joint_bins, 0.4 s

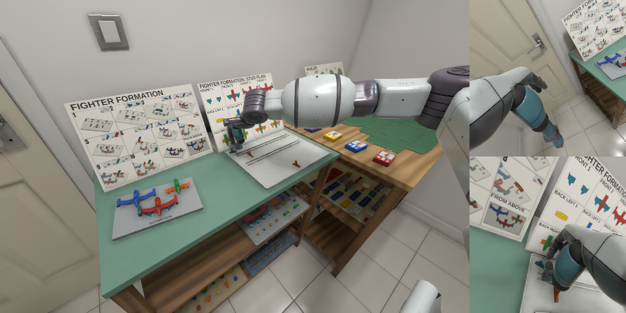R joints 142 69 -114 109 55 -58 66, 790 -410 39, 6 -2 -100, 97 -23 6, 0, tips 24 44 133, 27 72 136, 9 54 93. L joints 117 86 -52 137 82 -87 51, 541 345 244, 0 0 -100, -100 0 0, 119, tips 22 14 152, 30 -130 154, 6 -130 154. Torso joints 284. Base. Head -34 36. Camera 250 -49 449, 68 -45 -58, -55 -83 0

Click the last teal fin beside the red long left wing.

125 127 128 128 124 130 133 0 128 128 128 128 128 128 128 128 128 128 128 128 128 128 128 128 255 128 128 128 128 128 128 128 128 128 128 128 128 128 128 128
